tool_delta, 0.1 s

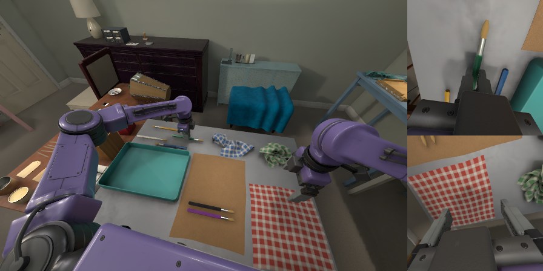R 277 418 174, 0 100 0, 23 0 97, 94. L -90 560 487, 0 100 0, -23 0 -97, 12. Base. Camera 590, 0 75 66, 100 0 0

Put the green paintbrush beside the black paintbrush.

R500500500 L502503463500500500497 B500500500
